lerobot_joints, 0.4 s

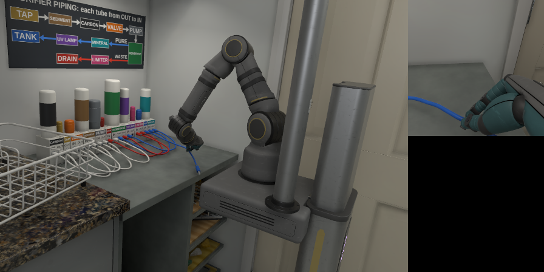R joints 19 28 28 130 99 -67 28, 412 -117 59, 55 -35 -76, -54 -84 0, 0, tips 14 33 106, 14 45 106, 5 38 52. Torso joints 579. Base. Camera -251 924 447, 48 -84 -26, -85 -52 9
{"j1.pos": 18.8, "j2.pos": 28.5, "j3.pos": 27.9, "j4.pos": 130.4, "j5.pos": 98.6, "j6.pos": -67.2, "j7.pos": 28.4, "grip.pos": 0, "thumb_x.pos": 13.9, "thumb_y.pos": 32.5, "thumb_z.pos": 105.6, "index_x.pos": 13.8, "index_y.pos": 45.0, "index_z.pos": 106.0, "middle_x.pos": 5.1, "middle_y.pos": 37.8, "middle_z.pos": 52.4, "t1.pos": 579.2, "forward.pos": 0.0, "left.pos": 0.0, "turn_left.pos": 0.0}

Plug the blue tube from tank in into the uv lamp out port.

{"j1.pos": 9.7, "j2.pos": 43.9, "j3.pos": 29.3, "j4.pos": 107.1, "j5.pos": 114.6, "j6.pos": -84.3, "j7.pos": 32.2, "grip.pos": 0, "thumb_x.pos": 14.8, "thumb_y.pos": 53.6, "thumb_z.pos": 96.6, "index_x.pos": 17.7, "index_y.pos": 23.9, "index_z.pos": 97.0, "middle_x.pos": 5.1, "middle_y.pos": 37.8, "middle_z.pos": 52.8, "t1.pos": 580.5, "forward.pos": 0.1, "left.pos": 0.0, "turn_left.pos": 0.0}
